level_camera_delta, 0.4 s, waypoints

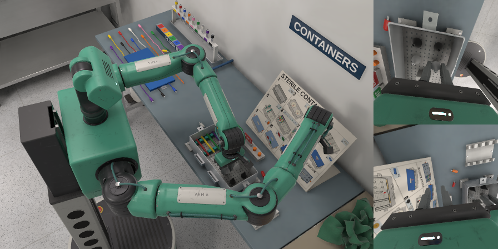R 436 1088 750, 0 100 0, -85 0 -52, 27. L 164 1210 756, -1 100 0, -85 0 -52, 24. Base. Camera 1274, 0 77 63, 100 0 0

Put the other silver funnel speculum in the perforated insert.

R500500500500500500500 L500522500500500500476 B500500500
